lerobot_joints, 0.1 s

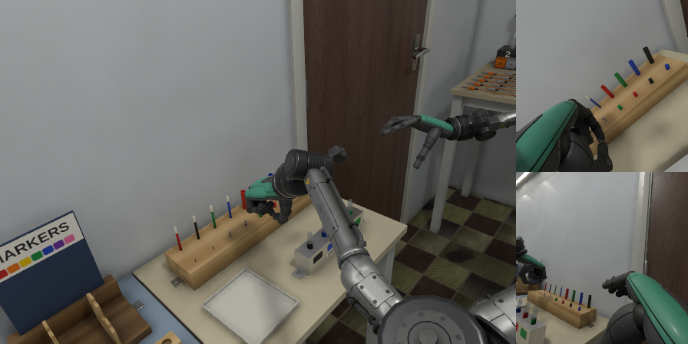R joints 29 69 -51 112 -151 -18 -119, 488 -127 141, 31 79 -53, 69 19 70, 96, tips 15 -12 123, 21 106 124, 4 106 125, -13 107 122, -28 104 102. L joints 48 58 -43 104 45 -62 33, 577 271 115, 11 1 -99, -99 10 -11, 0, tips 18 -36 106, 19 -53 108, 6 -43 72, -10 -40 64, -21 -40 58. Torso joints 270. Base. Camera 114 709 610, 64 -57 -51, -70 -70 -10
{"right_j1.pos": 29.4, "right_j2.pos": 69.3, "right_j3.pos": -51.2, "right_j4.pos": 112.0, "right_j5.pos": -150.7, "right_j6.pos": -17.8, "right_j7.pos": -119.4, "right_grip.pos": 100, "right_thumb_x.pos": 15.0, "right_thumb_y.pos": -12.1, "right_thumb_z.pos": 123.1, "right_index_x.pos": 21.1, "right_index_y.pos": 105.7, "right_index_z.pos": 124.2, "right_middle_x.pos": 4.0, "right_middle_y.pos": 106.4, "right_middle_z.pos": 125.3, "right_ring_x.pos": -12.5, "right_ring_y.pos": 106.7, "right_ring_z.pos": 121.6, "right_little_x.pos": -28.1, "right_little_y.pos": 104.4, "right_little_z.pos": 102.2, "left_j1.pos": 47.8, "left_j2.pos": 57.8, "left_j3.pos": -43.1, "left_j4.pos": 104.3, "left_j5.pos": 45.0, "left_j6.pos": -62.2, "left_j7.pos": 32.9, "left_grip.pos": 0, "left_thumb_x.pos": 17.5, "left_thumb_y.pos": -35.7, "left_thumb_z.pos": 106.1, "left_index_x.pos": 18.9, "left_index_y.pos": -53.2, "left_index_z.pos": 107.8, "left_middle_x.pos": 6.4, "left_middle_y.pos": -43.2, "left_middle_z.pos": 71.6, "left_ring_x.pos": -9.6, "left_ring_y.pos": -40.4, "left_ring_z.pos": 63.7, "left_little_x.pos": -21.0, "left_little_y.pos": -39.7, "left_little_z.pos": 57.7, "t1.pos": 270.4, "forward.pos": 0.0, "left.pos": 0.0, "turn_left.pos": 0.0}

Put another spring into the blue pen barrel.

{"right_j1.pos": 29.4, "right_j2.pos": 69.2, "right_j3.pos": -51.2, "right_j4.pos": 112.0, "right_j5.pos": -150.7, "right_j6.pos": -17.7, "right_j7.pos": -119.5, "right_grip.pos": 100, "right_thumb_x.pos": 14.9, "right_thumb_y.pos": -12.0, "right_thumb_z.pos": 123.1, "right_index_x.pos": 21.1, "right_index_y.pos": 105.6, "right_index_z.pos": 124.3, "right_middle_x.pos": 3.9, "right_middle_y.pos": 106.3, "right_middle_z.pos": 125.3, "right_ring_x.pos": -12.6, "right_ring_y.pos": 106.7, "right_ring_z.pos": 121.6, "right_little_x.pos": -28.1, "right_little_y.pos": 104.3, "right_little_z.pos": 102.2, "left_j1.pos": 45.7, "left_j2.pos": 60.0, "left_j3.pos": -43.0, "left_j4.pos": 112.7, "left_j5.pos": 47.8, "left_j6.pos": -61.7, "left_j7.pos": 30.6, "left_grip.pos": 0, "left_thumb_x.pos": 17.6, "left_thumb_y.pos": -36.9, "left_thumb_z.pos": 105.6, "left_index_x.pos": 19.1, "left_index_y.pos": -52.8, "left_index_z.pos": 107.6, "left_middle_x.pos": 6.3, "left_middle_y.pos": -43.1, "left_middle_z.pos": 71.5, "left_ring_x.pos": -9.7, "left_ring_y.pos": -40.4, "left_ring_z.pos": 63.4, "left_little_x.pos": -20.7, "left_little_y.pos": -39.7, "left_little_z.pos": 57.7, "t1.pos": 270.4, "forward.pos": -0.1, "left.pos": 0.0, "turn_left.pos": 0.0}
